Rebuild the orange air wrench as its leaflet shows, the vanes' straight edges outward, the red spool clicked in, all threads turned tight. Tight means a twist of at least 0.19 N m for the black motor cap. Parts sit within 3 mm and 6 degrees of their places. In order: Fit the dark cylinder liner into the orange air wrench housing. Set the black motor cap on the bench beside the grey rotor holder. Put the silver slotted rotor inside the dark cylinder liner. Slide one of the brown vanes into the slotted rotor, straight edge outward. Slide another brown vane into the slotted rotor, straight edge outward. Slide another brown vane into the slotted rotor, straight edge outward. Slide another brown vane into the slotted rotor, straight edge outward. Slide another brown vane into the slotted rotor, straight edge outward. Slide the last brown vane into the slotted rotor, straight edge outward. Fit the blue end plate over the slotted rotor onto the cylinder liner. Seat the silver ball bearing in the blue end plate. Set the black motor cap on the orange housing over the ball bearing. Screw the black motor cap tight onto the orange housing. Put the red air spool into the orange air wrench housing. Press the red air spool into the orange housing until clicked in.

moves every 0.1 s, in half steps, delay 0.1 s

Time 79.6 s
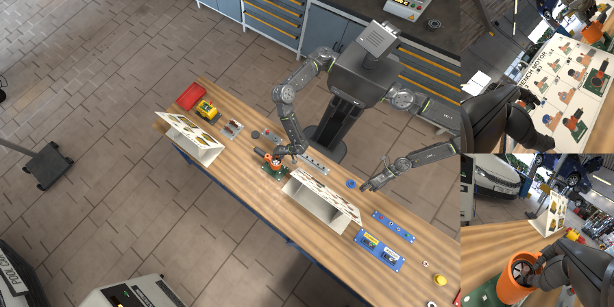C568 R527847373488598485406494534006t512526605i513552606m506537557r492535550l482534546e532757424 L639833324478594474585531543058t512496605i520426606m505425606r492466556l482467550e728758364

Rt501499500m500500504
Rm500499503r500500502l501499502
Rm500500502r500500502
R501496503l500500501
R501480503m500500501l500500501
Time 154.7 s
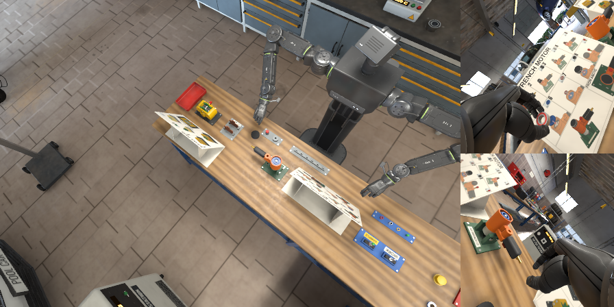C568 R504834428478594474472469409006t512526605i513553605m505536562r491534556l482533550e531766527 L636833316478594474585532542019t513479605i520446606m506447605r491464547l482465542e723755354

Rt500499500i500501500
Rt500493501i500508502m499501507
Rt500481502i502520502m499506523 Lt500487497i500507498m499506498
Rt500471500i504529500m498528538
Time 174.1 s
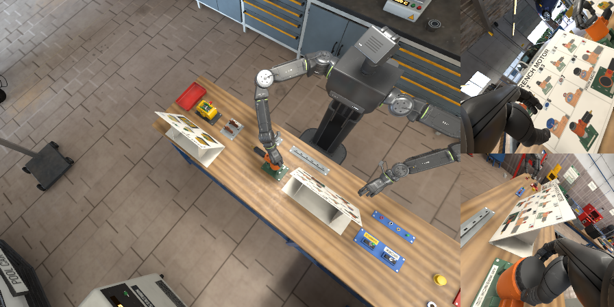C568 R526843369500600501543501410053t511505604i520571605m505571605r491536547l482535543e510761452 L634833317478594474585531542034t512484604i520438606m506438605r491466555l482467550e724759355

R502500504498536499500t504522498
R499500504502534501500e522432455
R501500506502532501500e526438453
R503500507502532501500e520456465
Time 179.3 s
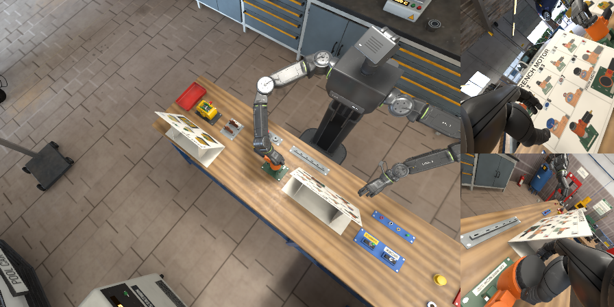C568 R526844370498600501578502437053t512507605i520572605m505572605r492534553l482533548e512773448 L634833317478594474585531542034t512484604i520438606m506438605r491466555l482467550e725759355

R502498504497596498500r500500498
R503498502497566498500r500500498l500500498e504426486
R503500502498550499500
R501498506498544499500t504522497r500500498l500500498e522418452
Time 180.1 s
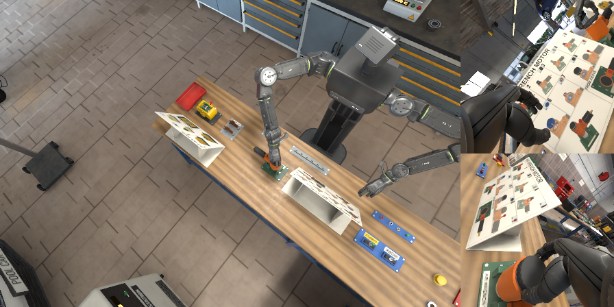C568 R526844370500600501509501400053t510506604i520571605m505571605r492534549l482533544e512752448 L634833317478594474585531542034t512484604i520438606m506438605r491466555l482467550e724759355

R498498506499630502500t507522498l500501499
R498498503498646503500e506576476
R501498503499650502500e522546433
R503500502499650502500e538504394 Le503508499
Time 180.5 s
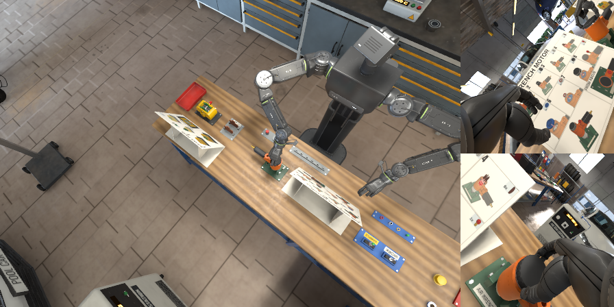C568 R526844370501600501435501424053t513507605i520572605m505572605r492535548l482534543e511767450 L634833317478594474585531542034t512484604i520438606m506438605r491466555l482467550e724758355

R503500502502648501500r500501499l500501499e553472370
R503500502501646503500e573444359
R503498502502622504500e575442377
R503498502502592504500e564454408
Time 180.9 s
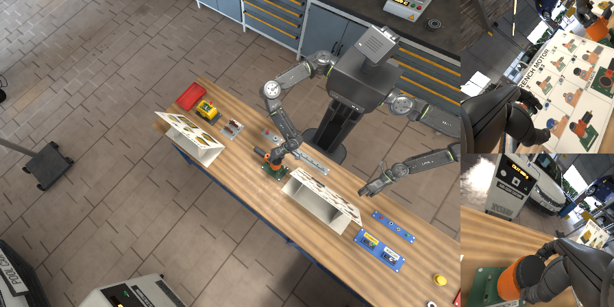C568 R526844370501600499401501486053t513506605i520572605m505571605r492536547l482535543e517763435 L634833317478594474585531542034t512484604i520438606m506438605r491466555l482467550e725759356

R502498501502556501500e543474445
hold
hold
hold
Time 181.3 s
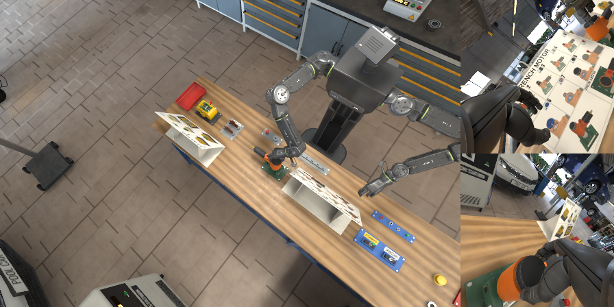C568 R526844370500600499402500519053t513506605i520571605m505571605r492536547l482535542e525757423 L634833317478594474585531542034t512484604i520438606m506438605r491466555l482467550e725759356

hold
R503498502501496498500t502514499i499492500m500493499e506492494
R503498502501488498500t500502500i500499500m500499500e506486494
R502498501501468498500t500499500i500501500m500501500e504470501
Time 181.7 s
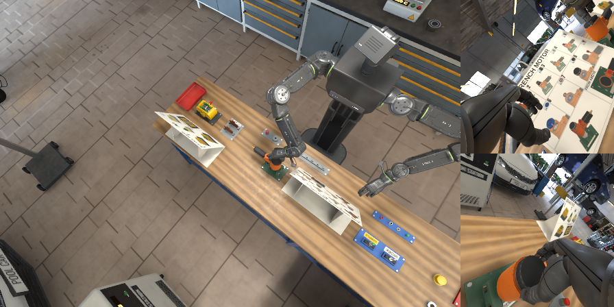C568 R526844370500600500401500517054t513506605i520572605m505572605r492536547l482535542e526755422 L634833317478594474585531542034t512484604i520438606m506438605r491466555l482467550e725760356

R501500503500442500500t500498500i500501500m500501500
R501500503500410500500t500498500i500501500m500501500e469480544
R501500506500382500500t500498500i500502500m500502500e440506585
R503498507501364498500t500496500i500505500m501505500r500500501l500499502e421536621
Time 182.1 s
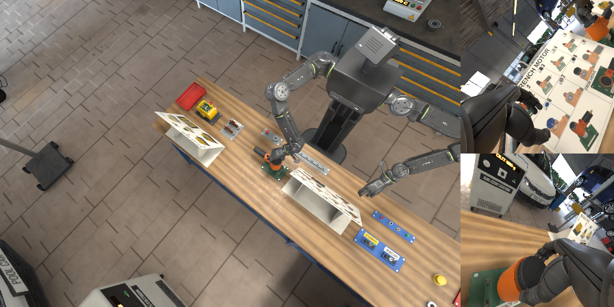C568 R526844369500600500403500474058t513503605i520574605m505574605r492536547l482535542e522752428 L634833317478594474585531542034t512484604i520438606m506438605r491466555l482467550e725759356

R500498507498356499500t500497500i500504500r500499503e420560641
R498498506498354499500r500497504l500498505e434560638
R497498505496358499500r500499505l500500503e457542610
R495498504496378499500l500500502e476520573
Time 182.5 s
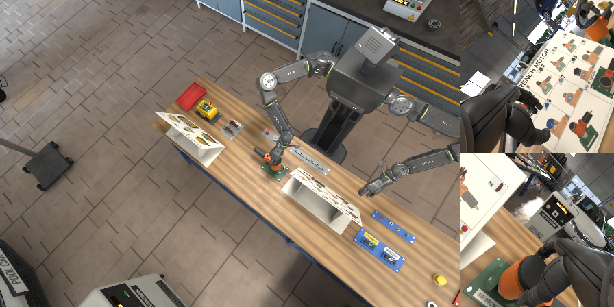C568 R526844370501600502444502417065t513501605i520578605m506578605r492534550l482533546e513758444 L634833317478594474585531542034t512484604i520438606m506438605r491466555l482467550e725760356

R496498502496402499500r500500502l501500501
R500498500496422499500r500500503l501499503
R502498501497430498500r500500502e516440465
R499496502498438499500e517444463
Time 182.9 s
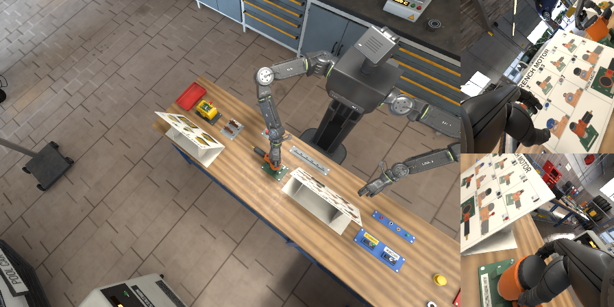C568 R527845370501600501503501400065t513500605i520578605m506578605r492534555l482533549e511756451 L634833317478594474585531542034t512484604i520438606m506438605r491466555l482467550e725760356

R494494498497448501500r500500501
R495494497497454501500
R499498502497454501500
R500498507498454499500e487586539
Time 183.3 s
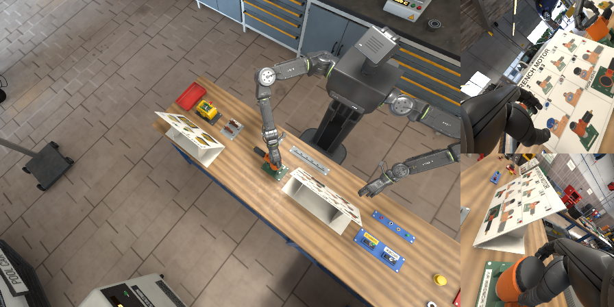C568 R526844369500600501531501405065t513500605i520578605m506578605r492534555l482533550e510758452 L634833317478594474585531542034t512484604i520438606m506438605r491466555l482467550e725759356

R498498506498454499500
R499498504500446500500
R501498503500416500500
R501500503498386499500
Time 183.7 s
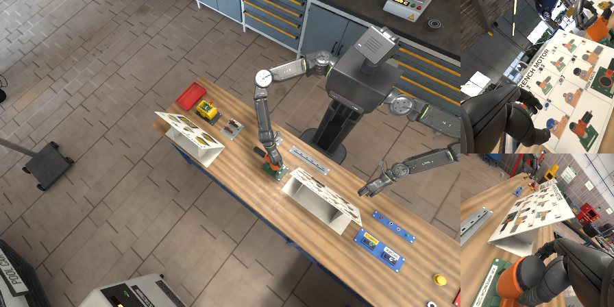C568 R526844370500600501553501415065t513500605i520578605m506578605r492534556l482533550e509767455 L634833317478594474585531542034t512484604i520438606m506438605r491466555l482467550e725760356

R503500502498364499500e535550413
R503500502498366496500t500503500i500496500m500496500
R504498501499390497500t500504500i500495500m500495500e545510401
R503498502498426499500t500504500i500495500
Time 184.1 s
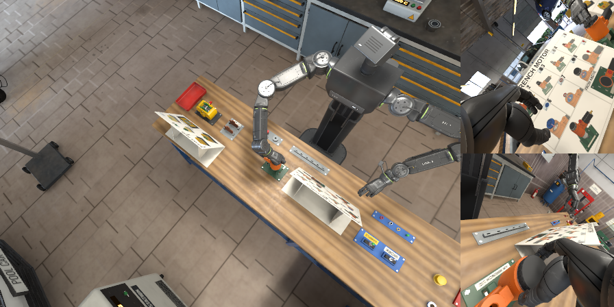C568 R526844370500600500596500471062t513502605i520576605m506577605r492534556l482533550e514776445 L634833317478594474585531542034t512484604i520438606m506438605r491466555l482467550e725759356

Rt500504500i500495500m500495500
R499496504501496503500t500501500i500495500m500495500
R499498504502528501500t500499500i501500500m500495500e490488515
R498498503502558501500t500506500i500498500m500498499
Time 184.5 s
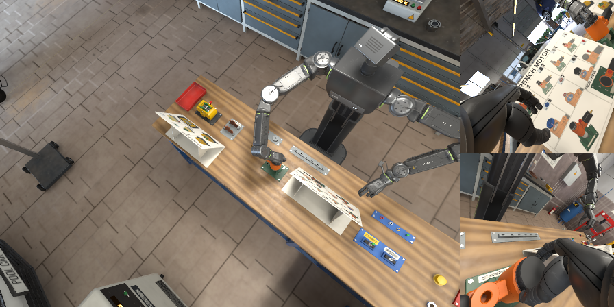C568 R526844370501600500599499489056t513503605i520572605m506572606r492534556l482533550e517776437 L634833317478594474585531542034t512484604i520438606m506438605r491466555l482467550e725759356

R498500503502594501500t501515500i499494500m500495499r500500498l500500498
R498500503500622500500t502523498i499490499m499491498e461468594
R498500503499640502500t502522498i499489499m499490498r500500497
R499498504497636501500t502522497i499488499m499488498l501500498
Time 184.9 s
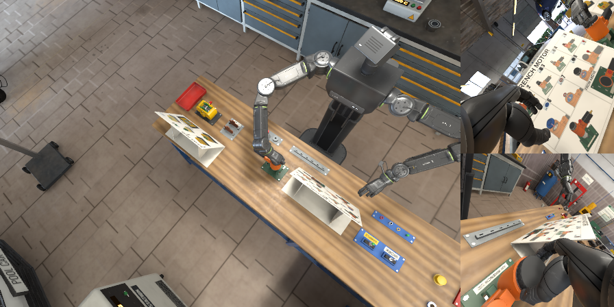C568 R526844370499600502576502435053t513506605i520572605m505572605r492534553l482533548e511771450 L634833317478594474585531542034t512484604i520438606m506438605r491466555l482467550e725760356

R501498503497604498500r500500498e491428528
R501498503495570497500i499487499r500500498l501500498
R501498503498544496500r500500498l500500498
R501498503498534499500
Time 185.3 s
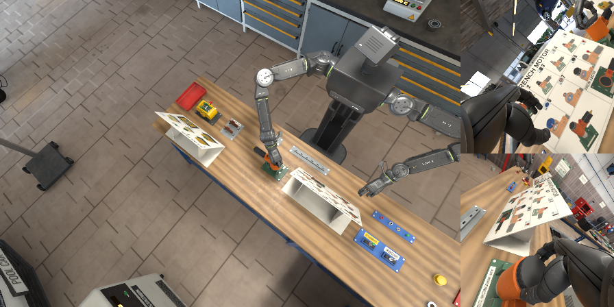C568 R526844370500600500536500407053t513506604i520571605m505571605r492534551l483533546e510760453 L634833317478594474585531542034t512484604i520438606m506438605r491466555l482467550e725760356

R501498503500530500500t500522498i499488499m500489498r499500498l500500498
R501498503500530500500e527426448
R501498506502530501500e525440454
R501498506500530500500r500501498l500501499e514470475
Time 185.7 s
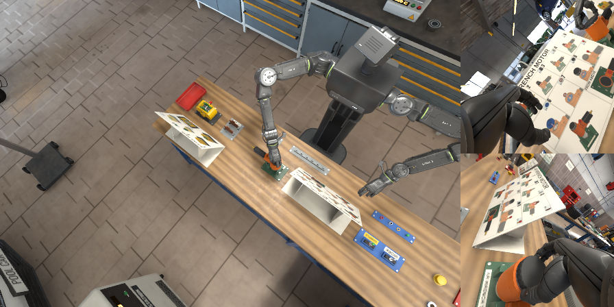C568 R526844370500600500520500402053t512506605i520571605m505571605r491534549l482533544e513749446 L634833317478594474585531542034t512484604i520438606m506438605r491466555l482467550e725759356

R502500504500530500500
R504500505501554498500e472572554
R501500506500590500500t504522497r500501499l500501500e473600556 Le499502497
R497498505500624500500 L499498504
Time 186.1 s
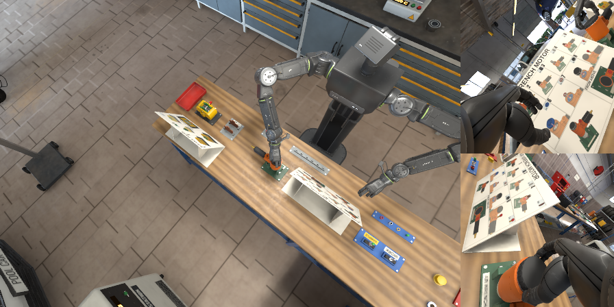C568 R526844370501600502493502400052t508507604i520571605m505572605r492535548l482534543e511756451 L634833317478594474585531542034t512484604i520438606m506438605r491466555l482467550e725759356

R495498504498642503500t508521498r500501499l500501500e503580485
R498498503498648503500e518552443
R501498503499648502500e533522409
R502500504500648500500t501521497i498487499r500501500e550488380
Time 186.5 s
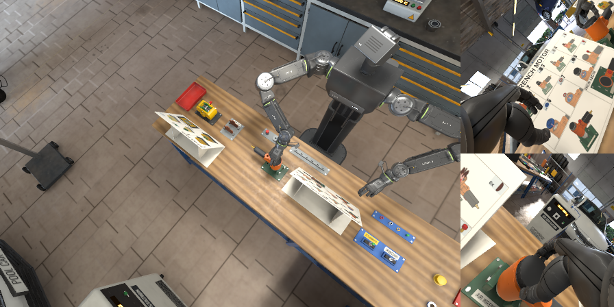C568 R526844370501600500423501436053t514506605i520571605m505572605r492535547l482535543e512766446 L634833317478594474585531542034t512484604i520438606m506438605r491466555l482467550e725760356

R502500504502648501500e571456362
R502498504503628502500e576440373
R502498504502600504500t501520498i499489499m500490499e569446402
R502498504503560502500t500510500i500495500m500495500e549464436 Le497496498
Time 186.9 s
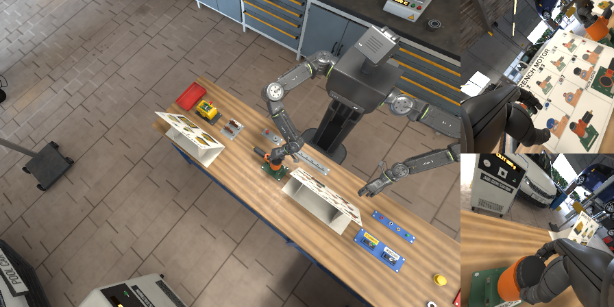C568 R526844370501600499400501499053t514506604i520571605m505571605r492536547l482535543e520761430 L634833317478594474585531542034t512484604i520438606m506438605r491466555l482467550e725760356

R502498504502526501500t501500500i501500500m500499500
R501498506503490499500t501499500i500501500m500501500e517468485
R502498504500458500500t501498500i499502500m500501500
R502498504500422500500t501498500i499502500m500502500
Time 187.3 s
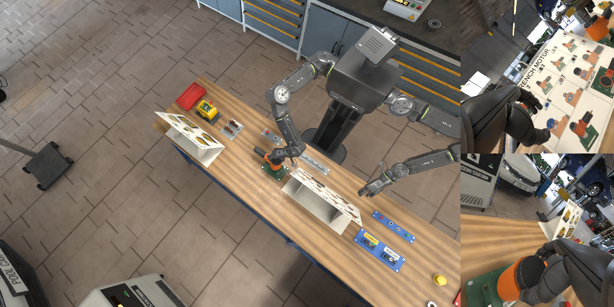C568 R526844370500600500400500508057t514504604i520573605m505573605r492536547l482535543e526754423 L634833317478594474585531542034t512484604i520438606m506438605r491466555l482467550e725759356

R502498504500392500500t500497500i500503500m500503500e452492567
R501500506501370498500t499496500i500505500m500505500r500500502l500499503e427526605
R501500506499360497500t499497500i500504500r500498505e419554631
R497500505498356499500t499499500i500502500m500502500r500499503l501498503e428562639
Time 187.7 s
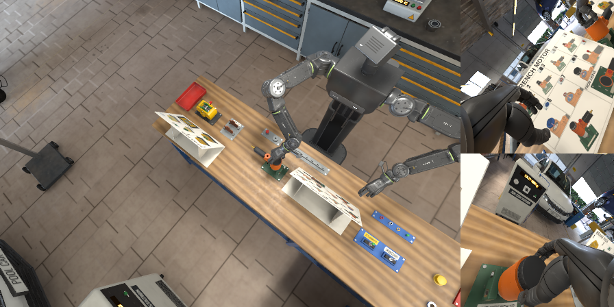C568 R527844369501600501416502445065t513500604i520578605m505578605r492536549l482534545e517755436 L634833317478594474585531542034t512484604i520438606m506438605r491466555l482467550e725759355

R496498507496354499500r500498505l501498503e448548628
R497496505496368499500r500499504e469526592
R498496503496392499500r500499504e484506554
R500496500496414499500l500500501
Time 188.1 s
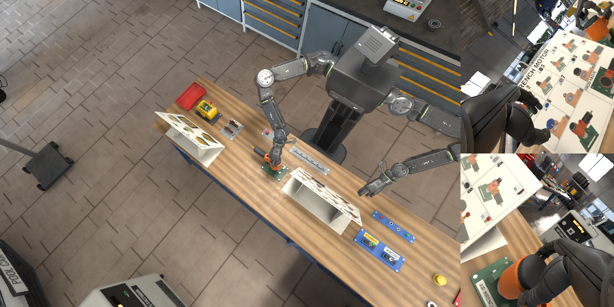C568 R526845370500600502470502405066t513500604i520578605m505578605r492534554l482532548e510760451 L634833317478594474585531542034t512484604i520438606m506438605r491466555l482467550e725759355

R502498501497426498500
R497498501498436499500l500500501e519436455
R496496499497444501500
R495494497497452501500
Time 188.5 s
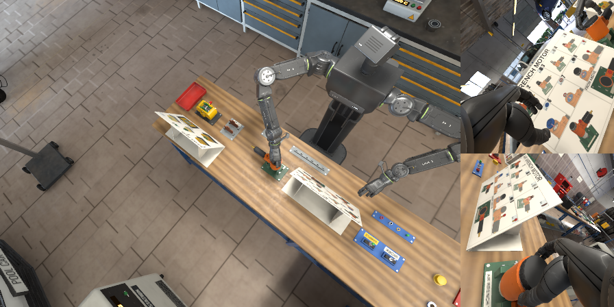C568 R526845370500600501516501401066t513500604i520578605m505578605r492534555l482532549e512753449 L634833317478594474585531542034t512484604i520438606m506438605r491466555l482467550e725759355

R498496499497456501500l500501501
R499498504498456499500
R498498506498456499500e491582532
R498498506498454499500
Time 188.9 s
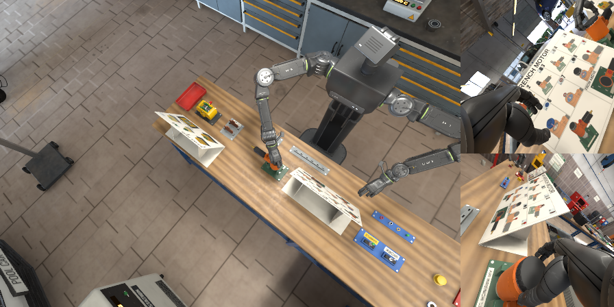C568 R526844370500600501540501408066t513500604i520578605m505578605r492534555l482533550e510763454 L634833317478594474585531542034t512484604i520438606m506438605r491466555l482467550e725759356

R499500504500432500500
R501500503500402500500
R501500503498374499500e528556428
R503498502498360496500t500501500i500498500m500499500e542536396
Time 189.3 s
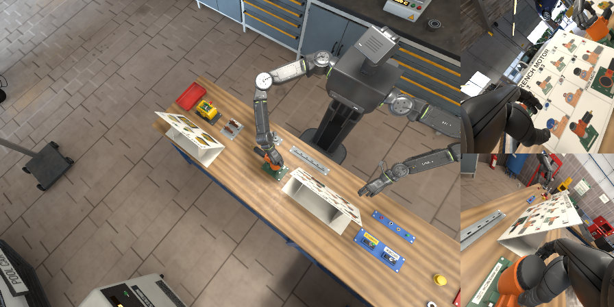C568 R525844370499600501571502430066t513500604i520578605m505578605r492534555l482533550e510772454 L634833317478594474585531542034t512484604i520438606m506438605r491466555l482467550e725759355

R504498501498376496500t500505500i500494500m500495500
R504496501498406499500e540504409
R503496502500442500500t500505500i500494500m500495500
Rt499501500i500495500m500495500
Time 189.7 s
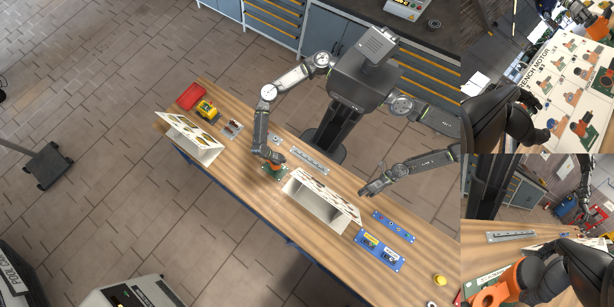C568 R526844370501600500599499488057t513504604i520573605m505574605r492534555l482533550e516777439 L634833317478594474585531542034t512484604i520438606m506438605r491466555l482467550e725759355

Rt499500500i500494500m500495500
Ri500500501m500495500
Rt500507500i500497500m500498499
Rt500516500i500493500m500495499r500500498l500500498
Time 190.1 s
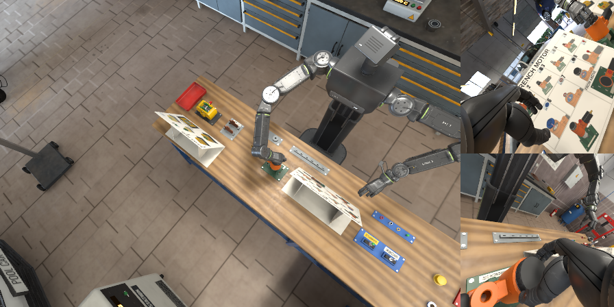C568 R526844370501600500600499496056t513503604i520571606m505571606r492534555l482533550e518776435 L634833317478594474585531542034t512484604i520438606m506438605r491466555l482467550e725759355

Rt501524498i499489499m500491498
Ri499489499m500490498r500500497l501500498
R501500503499502502500t501523498i499488499m500489498l501501498
R501500503499506502500r500500498
R501500503500524500500r500500498l500500498
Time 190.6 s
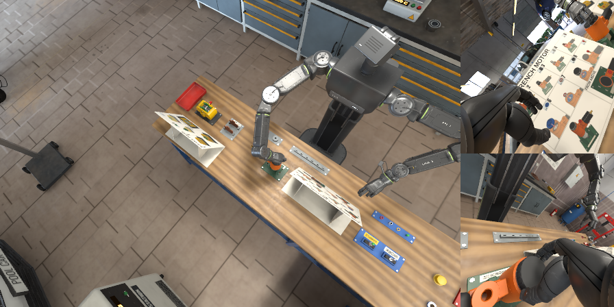C568 R526844370500600500600500496053t513505605i520571606m505571605r492534552l483534547e518776436 L634833317478594474585531542034t512484604i520438606m506438605r491466555l482467550e725759355

R498500503500546500500t502522497r500500498l500500498
R498500503500578500500e467486565
R498500503500608500500r500500498l500500498
R498500503500632500500e462456592
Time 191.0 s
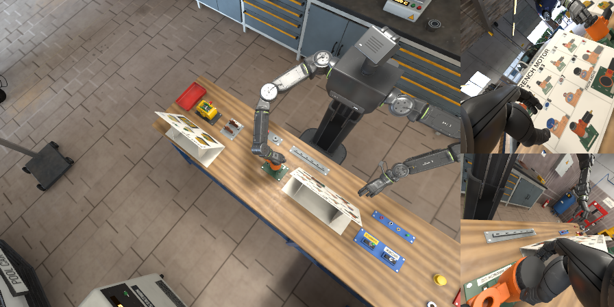C568 R526844370500600501595501468053t513506605i521571605m505571605r492533550l482534545e514774444 L634833317478594474585531542034t512484604i520438606m506438605r491466555l482467550e725759355

R498500503500642500500
R499500504498620499500i498487499r500501499l500501499
R501498506497584498500e495432511
R501500506497554498500
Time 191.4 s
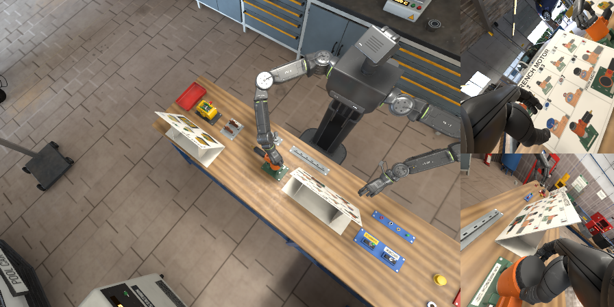C568 R526844369499600501549501413053t513506604i520571605m505571605r492534549l482534544e510764453 L634833317478594474585531542034t512484604i520438606m506438605r491466555l482467550e725759355

R501500503498538499500r499501499l500501499
R501500503500532500500
R501500503499530502500
R501500506502528501500e528432446
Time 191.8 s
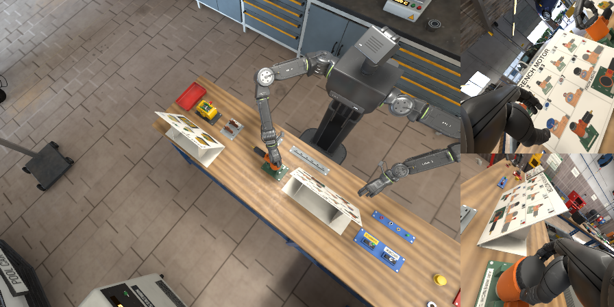C568 R526844369501600500528500404053t513506604i520571605m505571605r491535548l482535543e512754449 L634833317478594474585531542034t512484604i520438606m506438605r491466555l482467550e725759355

R500500507502528501500t502522498r500501499e521452464
R502500504501530498500e501498498
R504500505501536498500
R503502507501568498500
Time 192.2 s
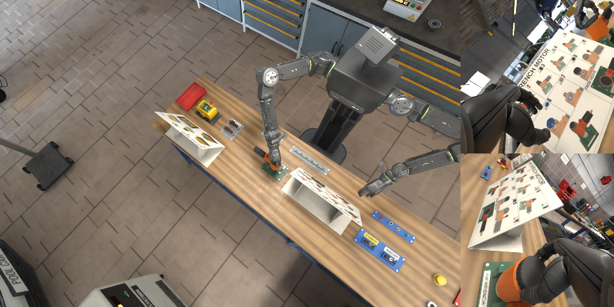C568 R526844369500600500512500401053t512505604i520571605m505571605r491536547l482535543e513750447 L634833317478594474585531542034t512484604i520438606m506438605r491466555l482467550e725759355

R498500506502604501500t505522498i499488499e476608549
R497500505499634502500
R497500505498646503500e510572466
R499500504499650502500e525540425
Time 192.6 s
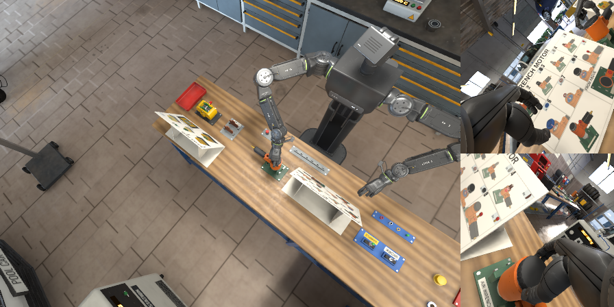C568 R526844370501600501458501409053t513507605i520572605m505572605r491536547l482535543e510765452 L634833317478594474585531542034t512484604i520438606m506438605r491466555l482467550e725759356

R501500503500650500500e541506393
R502502504502650501500e555474371
R502500504503644502500e574444364
R502498504503618502500e574440383
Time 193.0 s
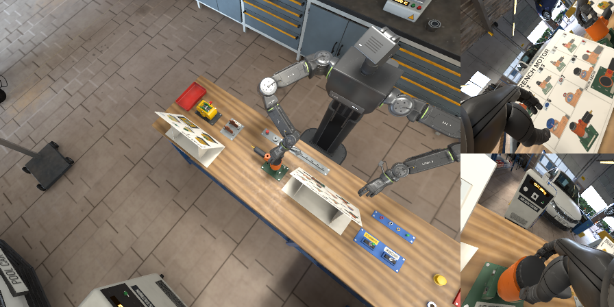C568 R526844370501600499404501471053t514506605i520572605m505571605r491536547l482535543e518763433 L634833317478594474585531542034t512484604i520438606m506438605r491466555l482467550e725759355

R502498504503584502500t501516499i499490499m500492499e563452414
Rt500505500i500497500m500497500
R502500504500512500500t500499500i500501500m500501500e525474473
R502500504501478498500t501499500i500501500m500501500e510470492
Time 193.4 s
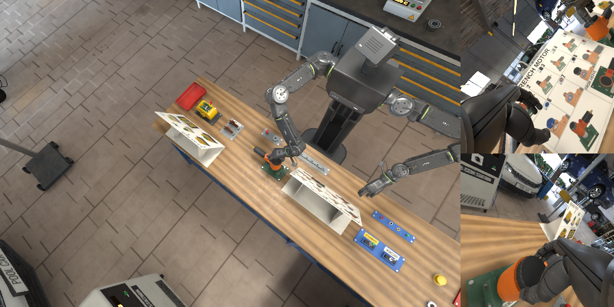C568 R526844370500600500401500516054t513505605i520572605m505572605r491536547l482535543e525756423 L634833317478594474585531542034t512484604i520438606m506438605r491466555l482467550e725760356

R502500504501446498500t501498500i500502500m500502500
R499498504501410498500t500498500i500502500m500502500e470478543
R501498506500382500500t500496500i500504500m500505500r500499501l500499501e441506583
R501498506498364499500t499497500r500498503e423536619
